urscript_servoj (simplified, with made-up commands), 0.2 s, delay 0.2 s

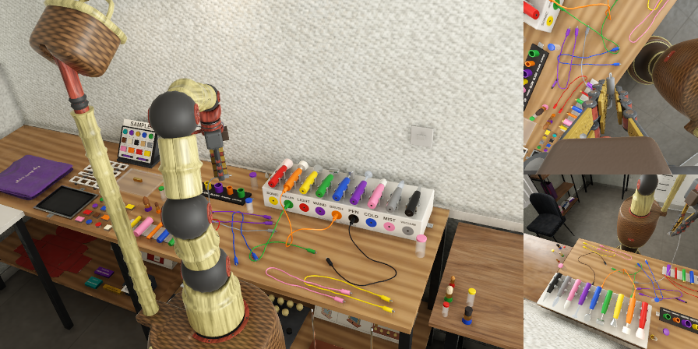R joints -26 -12 24 105 0 63 80, 417 191 380, 0 0 -100, -80 -60 0, 12. Torso joints 246. Base. Camera -702 -671 1319, 70 44 -57, 46 -88 -11
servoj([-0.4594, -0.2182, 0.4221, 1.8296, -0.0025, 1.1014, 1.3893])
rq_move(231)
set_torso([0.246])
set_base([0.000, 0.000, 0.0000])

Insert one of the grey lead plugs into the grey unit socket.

servoj([-0.4642, -0.2994, 0.3115, 1.7844, 0.0074, 1.3517, 1.1216])
rq_move(254)
set_base([0.000, 0.000, 0.0001])
